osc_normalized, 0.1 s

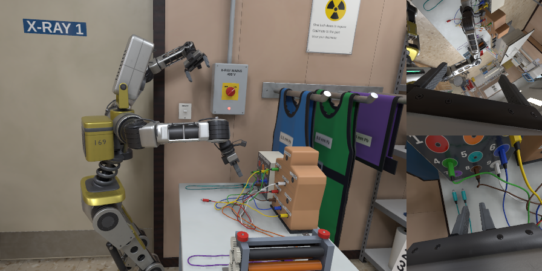R 555 -203 913, 42 -23 -88, -39 -92 6, 22. L 437 46 1392, -10 -78 -62, 51 -58 64, 110. Base. Camera -197 -1172 1385, 47 85 -23, 88 -48 4

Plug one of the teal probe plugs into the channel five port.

[0.118, -0.004, -0.075, 0.013, -0.006, -0.001, 0.59, 0.000, 0.000, 0.000, 0.000, 0.000, 0.000, -1.00, 0.000, 0.000, 0.000]
